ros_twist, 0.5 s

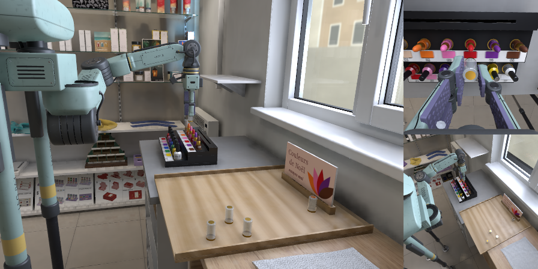R 597 376 185, 0 -1 -100, 1 -100 1, 19. Base. Camera 390 -801 402, 21 95 -25, 98 -21 2

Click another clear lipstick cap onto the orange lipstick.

twist: {linear: {x: 0.021, y: 0.191, z: -0.025}, angular: {x: 0.00, y: 0.00, z: 0.00}}
gripper: {position: 0.010}
cmd_vel: {linear: {x: 0.000, y: 0.000}, angular: {z: 0.000}}
